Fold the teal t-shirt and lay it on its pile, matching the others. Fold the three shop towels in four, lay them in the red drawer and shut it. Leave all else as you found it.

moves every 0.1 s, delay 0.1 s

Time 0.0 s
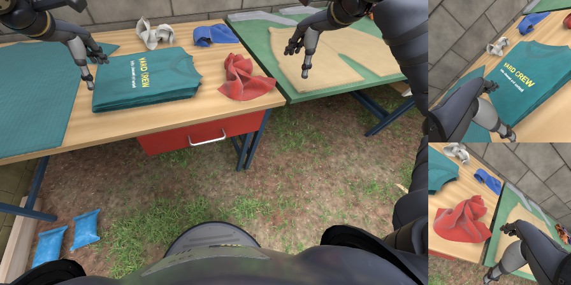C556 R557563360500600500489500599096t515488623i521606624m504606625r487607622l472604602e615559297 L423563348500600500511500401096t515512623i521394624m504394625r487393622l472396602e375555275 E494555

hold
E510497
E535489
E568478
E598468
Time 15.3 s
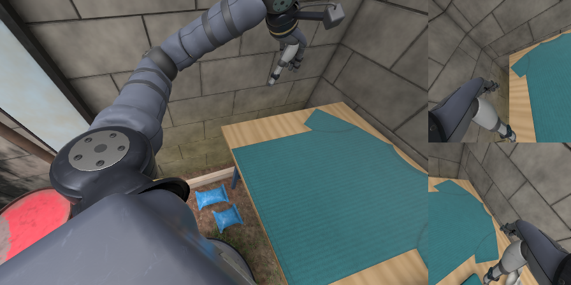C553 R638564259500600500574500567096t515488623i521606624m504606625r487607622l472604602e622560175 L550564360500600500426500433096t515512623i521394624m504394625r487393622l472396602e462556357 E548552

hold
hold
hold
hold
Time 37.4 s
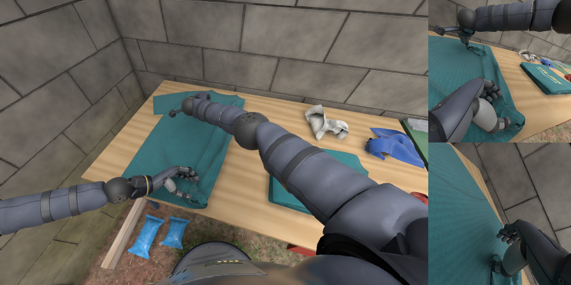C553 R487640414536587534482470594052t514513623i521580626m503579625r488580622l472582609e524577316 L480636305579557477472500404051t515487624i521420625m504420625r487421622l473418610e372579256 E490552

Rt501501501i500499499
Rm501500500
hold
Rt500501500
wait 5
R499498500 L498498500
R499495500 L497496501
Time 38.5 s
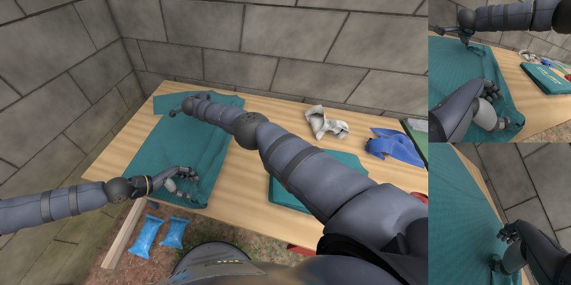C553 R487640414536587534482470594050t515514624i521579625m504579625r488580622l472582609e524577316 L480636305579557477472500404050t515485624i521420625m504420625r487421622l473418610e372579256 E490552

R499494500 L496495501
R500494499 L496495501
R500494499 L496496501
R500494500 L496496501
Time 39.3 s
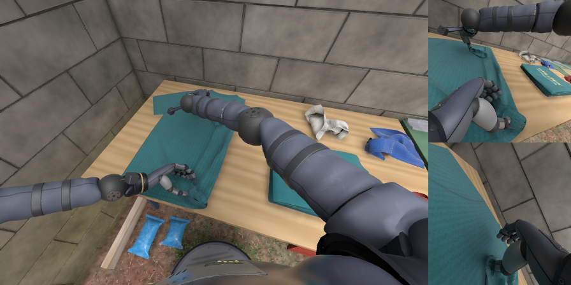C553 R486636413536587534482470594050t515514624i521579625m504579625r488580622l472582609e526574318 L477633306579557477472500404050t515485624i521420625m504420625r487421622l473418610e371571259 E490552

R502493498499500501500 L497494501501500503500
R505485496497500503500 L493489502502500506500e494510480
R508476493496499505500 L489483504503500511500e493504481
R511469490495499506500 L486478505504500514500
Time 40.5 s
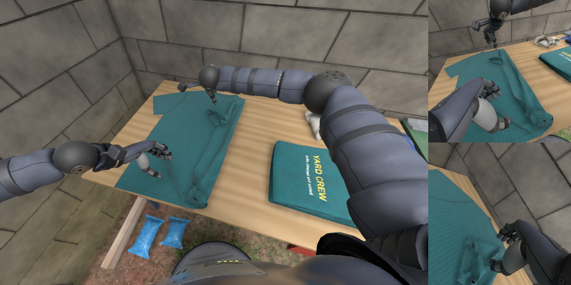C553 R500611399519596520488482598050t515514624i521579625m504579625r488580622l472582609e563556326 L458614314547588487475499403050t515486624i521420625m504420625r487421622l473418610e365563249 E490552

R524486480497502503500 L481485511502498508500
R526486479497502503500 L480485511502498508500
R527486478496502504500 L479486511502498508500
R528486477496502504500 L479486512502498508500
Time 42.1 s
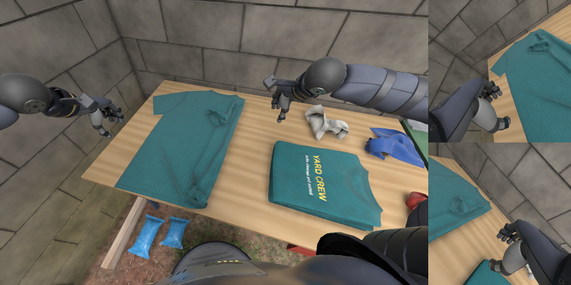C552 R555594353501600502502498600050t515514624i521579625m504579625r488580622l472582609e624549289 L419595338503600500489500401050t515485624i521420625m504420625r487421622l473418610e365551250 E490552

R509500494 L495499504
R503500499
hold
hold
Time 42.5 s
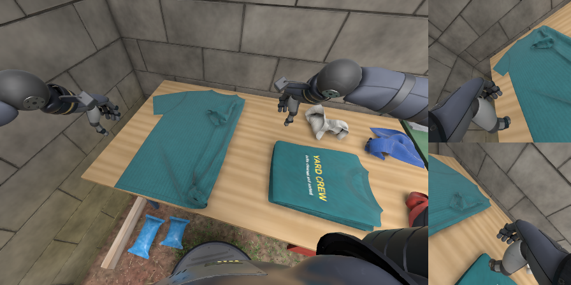C553 R559594350500600500502500600050t515514624i521579625m504579625r488580622l472582609e627549283 L417594339500600500489500401050t515486624i521420625m504420625r487421622l473418610e365550251 E490552

hold
Lt500503501i500496501m500505498r500501500
Lt500511501i498488501m500518489r500515494l500505500
Lt500520500i496480500m501531471r501534477l503526492
Lt500521498i495481498m502529458r502535458l506542472
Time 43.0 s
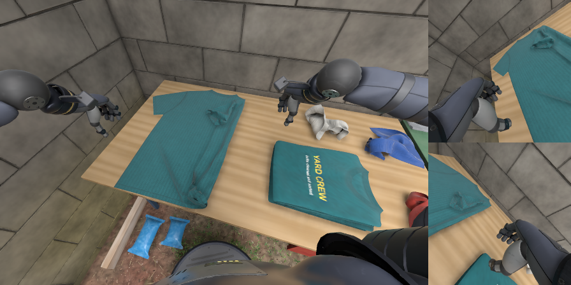C553 R559595351500600500502500600050t515514624i521579625m504579625r488580622l472582609e627549283 L417594339500600500489500401055t515493625i520412626m504434618r487431618l473422609e365551251 E490552

Lt500516498i496487497m502515465r505522456l506533458
Lm501505480r502506472l505514463
Lm500501492r500500487l500500480
Ll500500492
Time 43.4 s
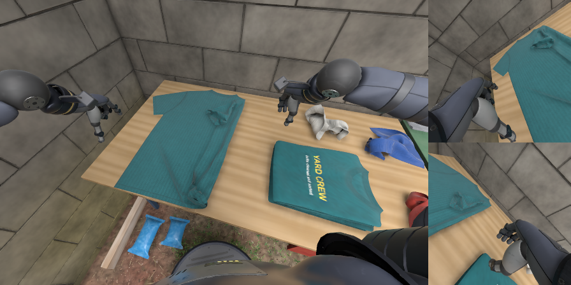C553 R559594351500600500502500600050t515514624i521579625m504579625r488580622l472582609e627549283 L417594339500600500489500401071t515512623i515395624m506456577r491460570l479461566e365551251 E490552

Lr499500497l500500496
Rt500499500i499502500m500499499
Rt500493501i498509501m500486493r500493498l500498500 Lr500500499
Rt500483501i496515501m501471477r501473485l503481497
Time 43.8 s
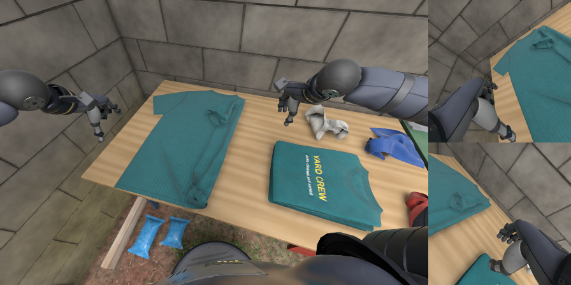C553 R559594351500600500502500600051t515514624i521581625m504578625r488579622l472582609e627549283 L417595339500600500489500401071t515512623i515394624m506457575r490460566l478461560e365551251 E490552

Rt500478499i495521499m501468460r502463466l506461480
Rt500481497i497514498m500482462r502471453l506461459
Rt500489498i497510497m501493475l502479457
Rm501499493l501496474
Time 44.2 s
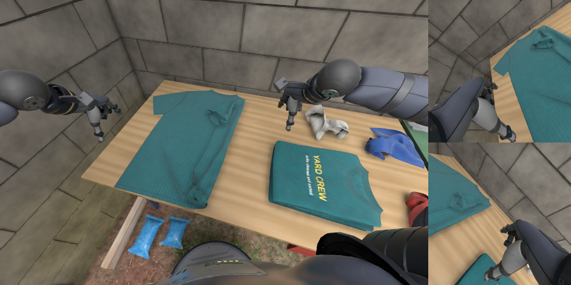C553 R559594351500600500502500600067t515491623i516601625m505545582r490540579l478538578e627549283 L417595339500600500489500401071t515512623i515394624m506457575r490460566l478461560e365551251 E490552

Rm501499495r500499494l501502489
Ri500503499r500501495
R499500500t500509502i500496501 L501500499t500491502i500510502
R495500504t500517501i500488501 L507502496t500484502i500518502
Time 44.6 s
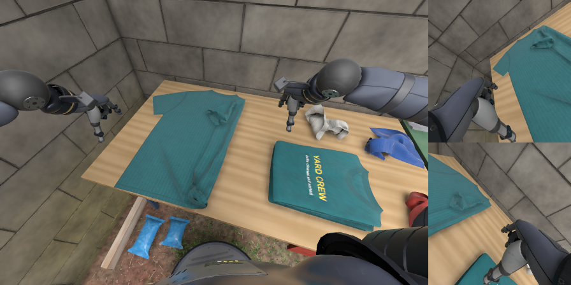C553 R558595351500600500502500600071t515488623i515604624m506543575r490540567l479539560e627549283 L417595339500600500489500401071t515512623i515395624m506457575r490460566l478461560e365551251 E490552

R490501510500499500500t500515501i500488501 L515504492t500485501i500516501
R483502517500498500500t500511500i500492499 L523506488500501500500t500490500i500512500
R478503521500497500500t500512500i500491499 L530508485t500491499i500511500
R477504522500497500500t500513500i500489500 L532509484500501500500t500489500i500512500e504501511
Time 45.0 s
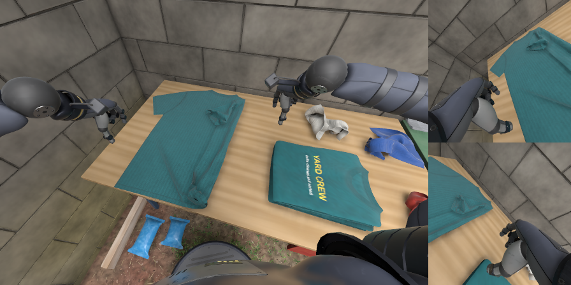C552 R553595356500600500500500600046t515506625i515590625m506543574r490540566l479539560e624549289 L425596335500600500488500401044t515495625i515415625m506457575r490460566l478461560e366551252 E490552

R477504522500498500500t500511500i500488500 L531509484500502500500t500489500i500511500e505499512
R477505521500498500500t500504500i500492500 L530509484t500489500i500505500
R477506521501497500500t501506499i501492499m500500499r500500499l500500499 L530509484499501500500t500499500i500503500
R477507521501497501500t500499500i500497500m499500500l499500500e480500520 L529510484499502500500t500490498i501514497m500500498r500500498l501500498
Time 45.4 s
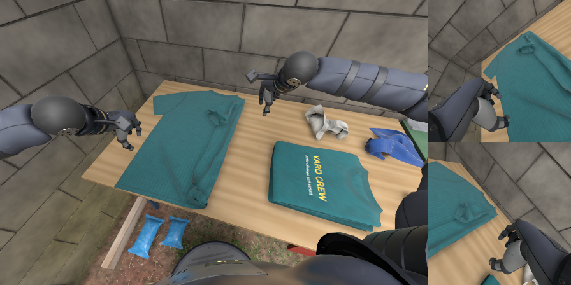C552 R542598366500600499496501600028t515517625i515576625m506543574r490540566l479539560e615549300 L439601328500600500486500401025t515482625i515426626m506457574r490460566l478461560e368552257 E490552

R478507521500497501500t500503500i500497500l500500501e481499518 L528510485t500497500i500502500m500499500r499500500l501500500
R478507521500497500500t500507499i500492499m500500499l501500500 L527510486500501500500t501489498i501509498m500500499r500500499l500500499
R477508520501497500500t501521495i502480495m501500497r500500497l501500497 L526510486500502500500t500502500i499494501m500500501r500500501l500500501
R477509520501498500500t500503500i500497500m500500501r500500501l500500499 L525510487
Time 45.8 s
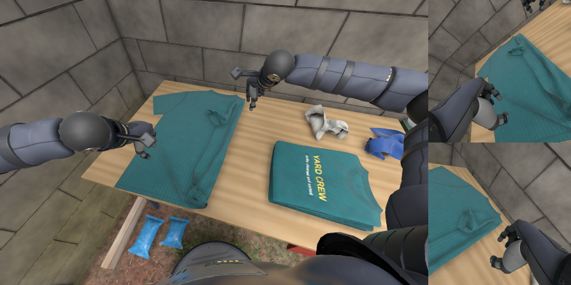C553 R532601375500600499491501600018t515524624i516569625m506543573r490540565l479539559e606549308 L451605322500600500484500401014t516474623i516434624m506456573r490460565l479461559e372554265 E490552

R478509520500497500500t500494502i499508502r500500501l500500501 L525510487500501500500t499505501
R478509520500497500500 L524510487500501499500
R478509520501498500500 L522511487500502499500e513506516
R478510519501498500500t500498500 L521511488500502500500
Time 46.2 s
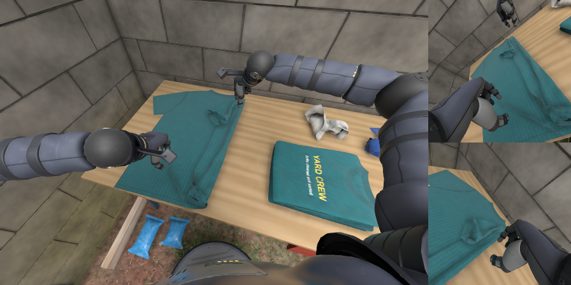C553 R522605384500600499487501599020t515523625i515572626m506543574r490540566l479539559e596551316 L462610316500600500482500402022t515479624i515428625m506457574r490460566l479461560e377558273 E490552

R478510519501497500500 L521510489500502500500
R478511519500497500500 L520511489
R478512519500498500500 L519511489500502500500
R479514518501498501500 L518512490500502500500
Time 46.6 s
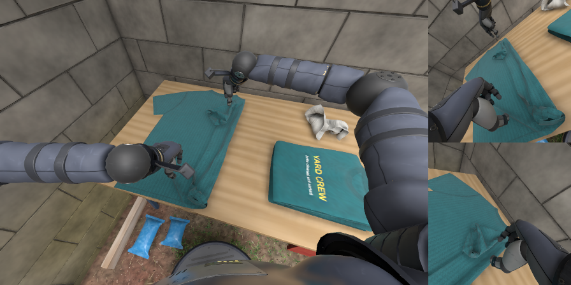C553 R513610393500600499483501599021t515522625i515572626m506543575r490540566l479539560e584554321 L471615311500600500480500402022t515479624i515428625m506457574r490460566l479461560e384562280 E490552

R479515518501498501500 L517512490500502500500
R479515518501498500500 L517512490500502500500
R478517517500498500500 L517512490500502500500
R478518517500498500500 L515513491500502500500e515509510
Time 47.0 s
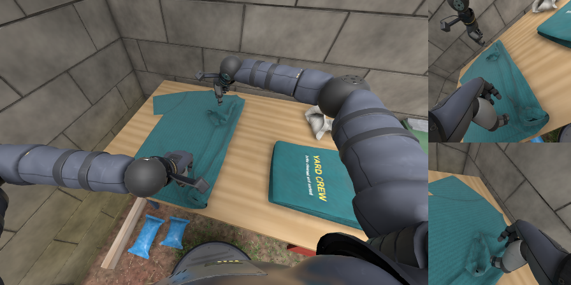C553 R503617401500600500480500598021t515522625i515572626m506543575r490540566l479539560e572558325 L479620307500600500476500403022t515479624i515428625m506457574r490460566l479461560e391567286 E490552

R479518517501498500500 L514513492500502500500
R481517516 L512511493500502500500
R484514513501499500500 L510509494500502500500
R488511509 L508508495
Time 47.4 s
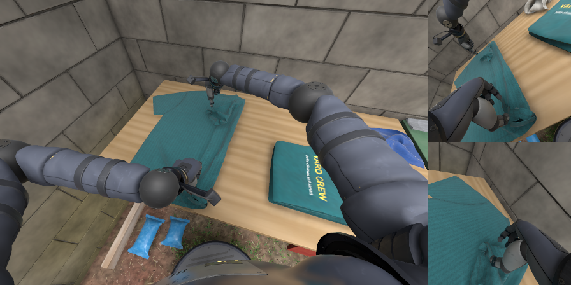C553 R494624408500600500477501597021t515522625i515572626m506543575r490540566l479539560e556563326 L485625303500600500473500404022t515479624i515428625m506457574r490460566l479461560e397571290 E490552

R492507507501499500500 L505506496500501500500
R496504504 L503502498
hold
hold
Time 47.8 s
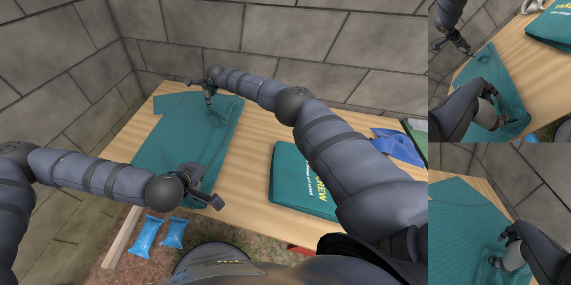C553 R491627410500600500476500597021t515522625i515572626m506543575r490540566l479539560e548565325 L487627302500600500472500404022t515479624i515428625m506457574r490460566l479461560e400574291 E490552

hold
R499503500500497500500t500504499i500496499 L500501498
R499506500500494500500t500514497i501486497m500500498r500500498l500500499 L499503497
R499511499500491500500t500504499i500497499m500500499r499500500l500499500 L499506495
R499514500500489500500t501513497i501488497m500500498r500500499l500500499 L499508494
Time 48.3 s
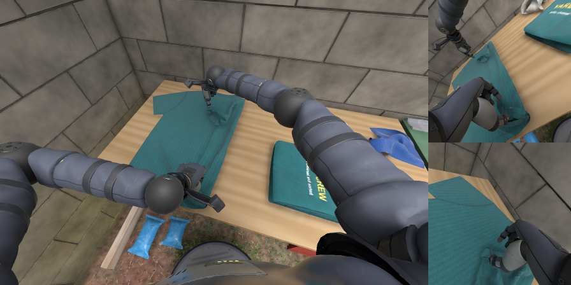C553 R491629410500600500472500596014t515526624i516567625m506543574r490540565l479539559e548566325 L487628301500600500472500404022t515479624i515428625m506457574r490460566l479461560e400574291 E490552

R499515500500488500500t500496502i499504502m500500501r500500501l500500501 L500509495
R499515500500489500500t500504500i500496500m500501500r500501500l500500499 L500510497
R500516500500493500500t499493502i499506502m500501502r500500501l500500501 L500511498
R500515499500497500500 L500512499
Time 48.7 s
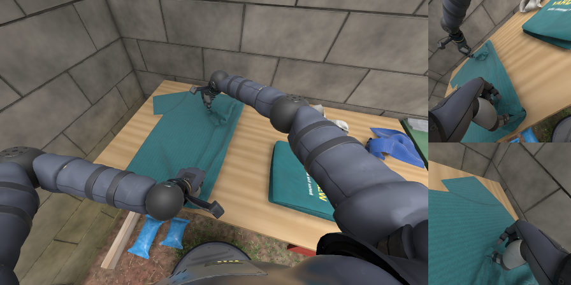C553 R491635410500600500456500590008t515531624i516564625m506543573r490540565l478539559e546571324 L487632299500600500472500404022t515479624i515428625m506457574r490460566l479461560e400577289 E490552

R500513499m500500501 L500512500e500503499
R500512500e492500498 L500510500
R499508500e493496500 L500508500
R500504500e497495501 L500506500
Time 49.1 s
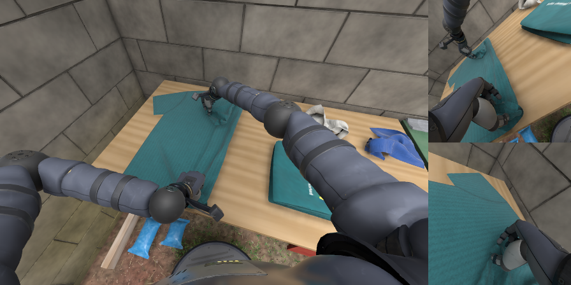C553 R490641410500600500453500588014t515527624i515567626m506544574r490540566l478539560e542573323 L486637299500600500472500404022t515479624i515428625m506457574r490460566l479461560e400579289 E490552

R501503499e499497501 L500503500
hold
hold
R500500500
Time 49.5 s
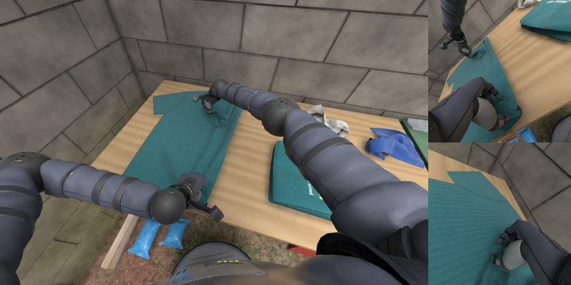C553 R490643410500600500454500589014t515527624i515567626m506544574r490540566l478539560e541572323 L487638299500600500472500404022t515479624i515428625m506457574r490460566l479461560e400580288 E490552

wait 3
Rt500506500i500494500 Lt500494500i500504500
hold
Ri500494500 Lt500495500i500505500
Rt500505500i501494500 Lt500496500i500505500
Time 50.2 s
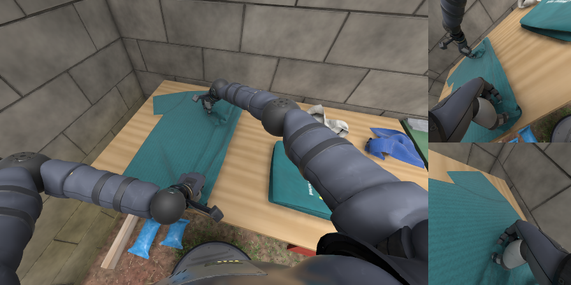C553 R490643410500600500454500589008t515530625i515563626m506544574r490540566l478539560e541572323 L487638299500600500472500404016t515475624i515431625m506457574r490460566l479461560e400580288 E490552

Rt500505500i501494500 Lt500496500i500505500
Rt500505500i501493500 Lt500496500i500505500
Rt500505500i501493500 Lt500496500i500505500
Rt500506500i501493499 Lt500496500i500505500
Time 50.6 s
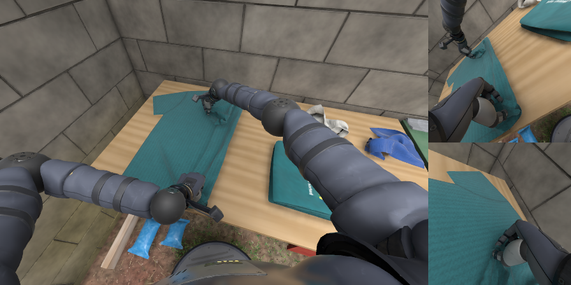C553 R490643410500600500454500589000t515536625i516556626m506544574r490540566l478539560e541572323 L487638299500600500472500404009t515470624i515436625m506457574r490460566l479461560e400580288 E490552

Rt500506500i501492498 Lt500496500i501505500
Rt500508499 Lt500496500i501505500
Rt501512496i502489496m500500499l501500499 Lt500496500i501505500
Rt502524490i504477490m500500497r500500497l501500497 Lt500495500i500505500
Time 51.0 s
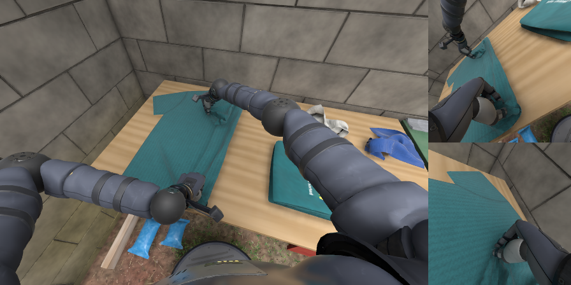C553 R490643410500600500454500589000t515537626i516553626m506544574r490540566l478539560e541572323 L487638299500600500472500404001t515466624i516442626m506457574r490460566l479461560e400580288 E490552

Rt504534483i507466482 Lt500495500i500506500
Rt504535482i506465480m500500497r500500497l501500497 Lt500495500i501506499
Rm500500497r500500497l501500497 Lt500494499i501507498
Ri507465481m500500497r500500497 Lt500492499i501507498
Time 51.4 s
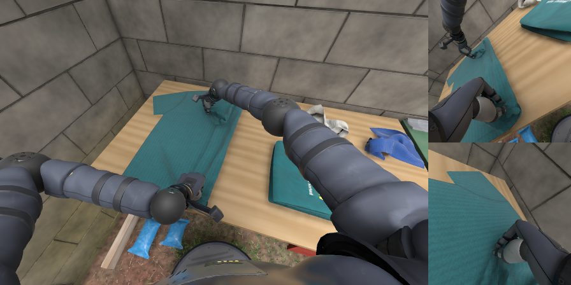C553 R490643410500600500454500589000t515539625i517553626m506544571r490540563l479539557e541572323 L487638299500600500472500404000t515463625i516446626m506457574r490460566l479461560e400580288 E490552

Rm500500497r500500497l500500498 Lt500493498i501506498
Rm500500497r500500497l500500498 Lt501481493i503518493m500500498r500500498l500500498
Ri507466481m500500497l500501498 Lt503470486i506530485m500500497r500500497l501500497
Rm500500497r500501498l500501498 Lt504465482i507535481m500500497r500500497
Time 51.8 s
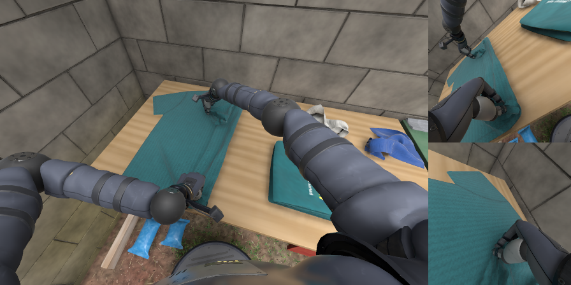C553 R490643410500600500454500589000t515538625i517552626m506544567r490540559l479539554e541572323 L487638299500600500472500404000t515461625i516445626m506457574r490460566l479461559e400580288 E490552

Rm500500497 Lm500500497r500500497l501499497
R500501500m500501498r500501499l500501499 Lm500500497r500500497
Rm500501498r499501499 Li507535481m500500497r500500497l500500498
Rl500501499 Lm500500497r500500497l500500498
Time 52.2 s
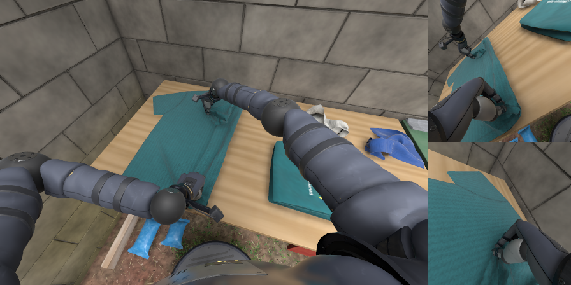C553 R490643410500600500454500589000t515538625i517552626m506544564r491540558l479540552e541572323 L487638299500600500472500404000t515461625i516446626m506456569r490460561l479460556e400580288 E490552

Rr500501499l500501499 Lm500500497l500500498
Rr500502499 Lm500500497r500499497l500499498
Lm500500497l500499498
hold
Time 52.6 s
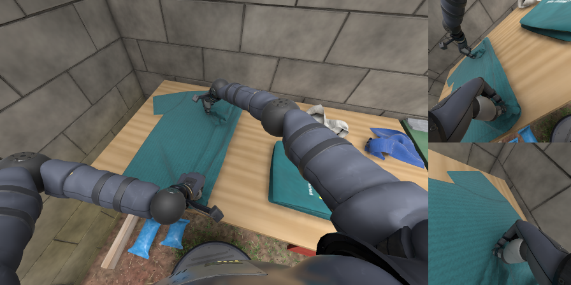C553 R490643410500600500454500589000t515538625i517552626m506545562r490542556l478542551e541572323 L487638299500600500472500404000t515461625i516446626m506456566r490460558l479460553e400580288 E490552

Lm500499498r500499499l500499499
Ll500499499
Lr499498499
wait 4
R500498501501500501500 L498498500499502499500
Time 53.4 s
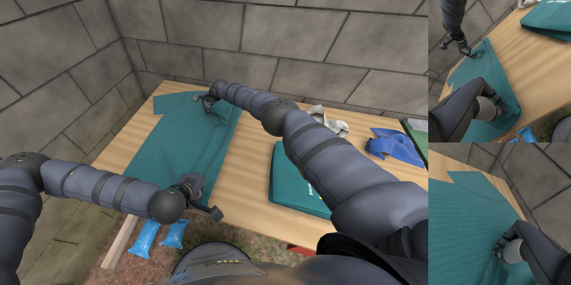C553 R490643410500600500454500589000t515538625i517552626m506545562r490543556l478542551e541572323 L487638299500600500472500404000t515461625i516446626m506455563r490457556l478458551e400580288 E490552

R499495502503501502500 L497495500499503497500
R498492504505502502500 L496492499499505495500
R497490504506503503500 L495491499498506494500
R497490503505502503500 L494491499497506494500
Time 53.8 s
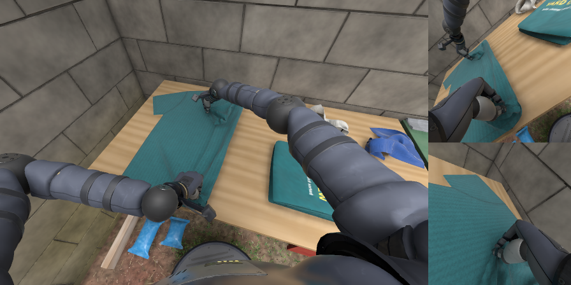C553 R490640411498600505455494589000t515538625i517552626m506545562r490543556l478542551e544570324 L485636299505600498467500406000t515461625i516446626m506455563r490457556l478458551e395578286 E490552

R498491502505502502500 L495492499498506495500
R498493501504502502500 L497494500499504496500
R500496501502501502500 L498496500499503497500
R500498501501500501500
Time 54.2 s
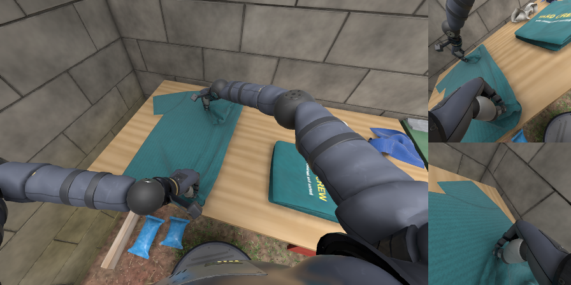C553 R489637413495599512458487590000t515538625i517552626m506545562r490543556l478542551e548567325 L484633299512599495460500408000t515461625i516446626m506455563r490457556l478458551e388574281 E490552

hold
hold
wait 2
R499499501501501501500 L498500500498501498500
R498498502503502501500 L495501500497503495500
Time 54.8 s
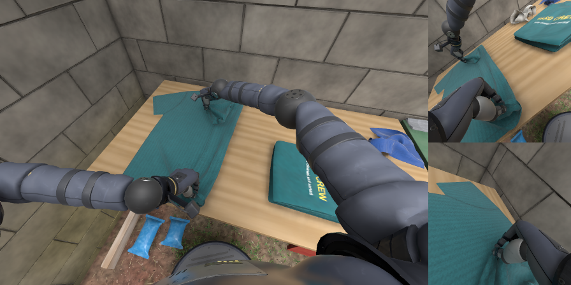C553 R489637413494599513458486590000t515538625i517552626m506545562r490543556l478542551e549567325 L484633299512599495459500409000t515461625i516446626m506455563r490457556l478458551e387573280 E490552

R497497503505502501500 L491501500496505492500
R496497504506503502500 L489501499495506491500
R497498505506504503500 L488501499494507490500
R496498505507504503500 L488502499494507490500
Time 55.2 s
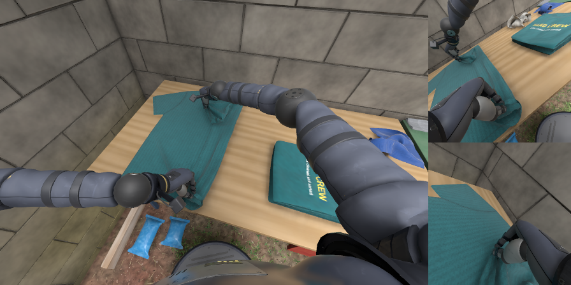C553 R488636414492598519462479590000t515538625i517552626m506545562r490543556l478542551e549566325 L481633298522597487453499412000t515461625i516446626m506455563r490457556l478458551e379570273 E490552

R496500505507503502500 L489503499494507490500
R495501504507503503500 L489503499494507490500e492480492
R496501505507504503500 L489503499494507490500e496475499
R496501505507504502500 L490503498493507490500e499473504
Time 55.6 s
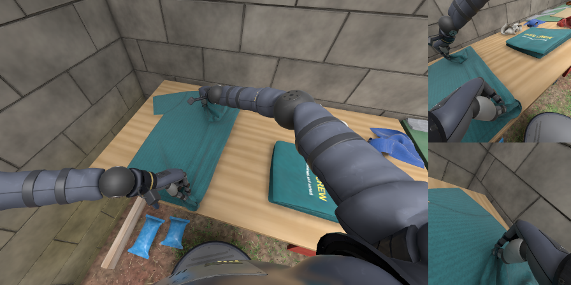C553 R486635417490595530468469589000t515538625i517552626m506545562r490543556l478542551e548568325 L476634297534591476443499418000t516461625i516446626m506455563r490457556l478458551e373563266 E490552

R496501505506503502500 L494503497493506491500e506470514
R497501504505502502500e498506498 L494504501496503494500e510472517
R499503503504502501500e495506498 L493505504497501497500e502496503
R498503502504503501500 L494504501496502497500e491524484
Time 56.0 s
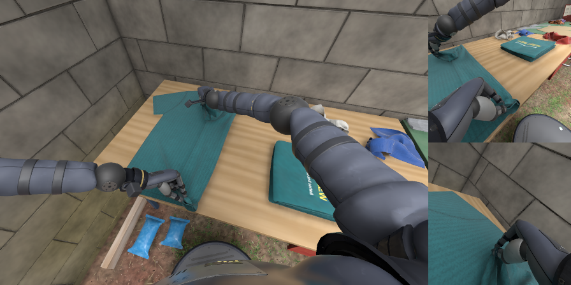C553 R484635419488592538473460588000t515538625i517552626m506545562r490543556l478542551e547571324 L473635296543583465437500422000t516461625i516446626m506455563r490457556l478458551e375550271 E490552

R496506502505503501500e486501497 L494505497495504494500e487538474
R495506503506503502500e479494499 L492506497495505493500
R497502504505503502500e481492499 L493505499496504494500
R499502503504502501500t504536482e485495498 L496503499497503496500
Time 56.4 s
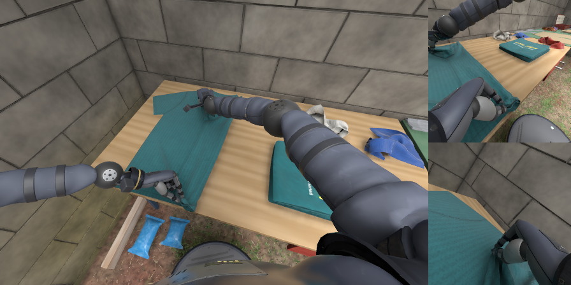C552 R483638421488588545477453585000t515538625i517552626m506545562r490543556l478542551e541572323 L470637296547577458434500425000t516461625i516446626m506455563r490457556l478458551e371564262 E490552

R500500502 L499501499
R500499501
hold
hold
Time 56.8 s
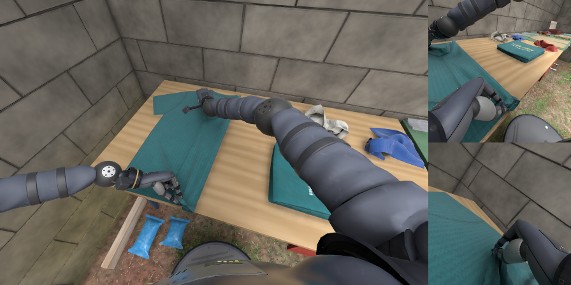C553 R482638422488586549479450584000t515538625i517552626m506545562r490543556l478542551e537571323 L469638296549575455432500427000t516461625i516446626m506455563r490457556l478458551e371567260 E490552

hold
hold
Le499505496
Le499510493
R501499500
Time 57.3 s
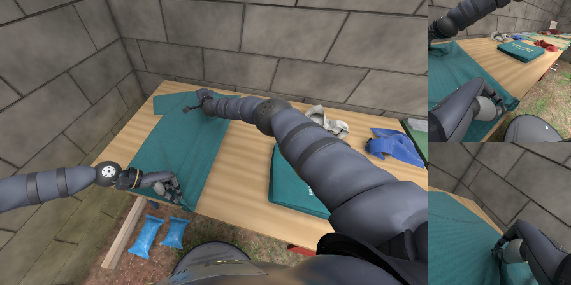C553 R482638422488587549479450584000t515538625i517552626m506545562r490543556l478542551e537571322 L469638296549575455432500427000t516461625i516446626m506455563r490457556l478458551e371568259 E490552

R503493498499501500500 L501499499501500501500e499501498
R506485497497502500500e516484506 L503497499502499503500e499496501
R510476495496503499500e524479508 L505494498503498505500
R512470492495503499500e527473508 L506492497505498506500
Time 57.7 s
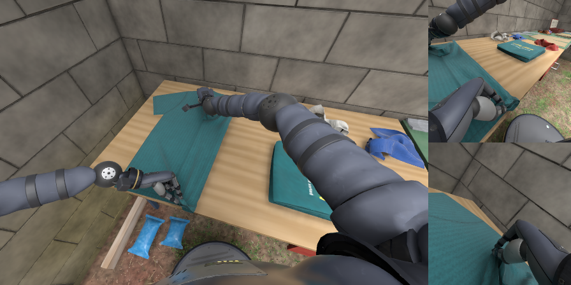C553 R483635421489588547480452585000t515538625i517552626m506545562r490543556l478542551e540567324 L469638296547576456432500427000t516461625i516446626m506455563r490457556l478458551e371569258 E490552

R514469491494504499500e525471506 L507492496506498506500
R516471490494504499500e526474503 L508493495505498506500e503483511
R516473490494503499500e525476502 L508493495504498506500e503492507
R518475491494503499500 L508494496505498506500e502498504
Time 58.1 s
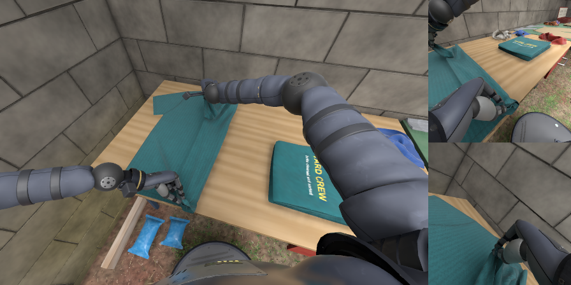C553 R489622417493591540485459590000t515538625i517552626m506545562r490543556l478542551e552555327 L472635295541583464435499424000t516461625i516446626m506455563r490457556l478458551e371561263 E490552

R519477491494504499500 L509494496506498506500e502503503
R520480490494504499500 L509495496506497506500e501508501
R521483490494505499500 L509496497505497507500e503514502
R522484490493506500500 L509496497505497507500e505514504
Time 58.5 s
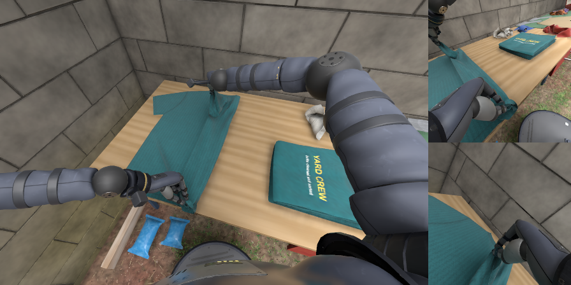C553 R498612412496594533489467594000t515538625i517552626m506545562r490543556l478542551e561545326 L475633293535590472437500422000t516461625i516446626m506455563r490457556l478458551e372562264 E490552

R524485489493507500500 L510496496505496507500e507512508
R526485489493508500500 L511496495505496507500
R528487488493508500500 L512497495506496507500
R529487488493507500500 L512497495506497508500
